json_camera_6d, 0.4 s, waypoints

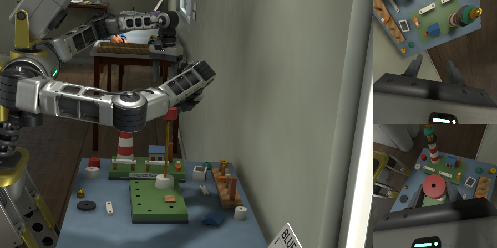R -53 -36 1755, -47 50 73, 79 -13 59, 51. L -76 -155 2008, -6 96 28, -86 -19 48, 60. Base. Camera 728, 6 -96 -28
{"right": {"position": [-0.053, -0.036, 1.755], "rotation": [-0.388, -0.859, 0.336, 0.795, -0.127, 0.594], "gripper": 0.051}, "left": {"position": [-0.076, -0.155, 2.008], "rotation": [-0.510, 0.208, -0.835, -0.858, -0.190, 0.477], "gripper": 0.060}, "base": [0.000, 0.000, 0.000]}

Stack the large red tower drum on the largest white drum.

{"right": {"position": [-0.053, -0.028, 1.755], "rotation": [-0.383, -0.859, 0.340, 0.799, -0.122, 0.589], "gripper": 0.041}, "left": {"position": [-0.076, -0.155, 2.008], "rotation": [-0.510, 0.208, -0.835, -0.858, -0.190, 0.477], "gripper": 0.060}, "base": [0.000, 0.000, 0.000]}
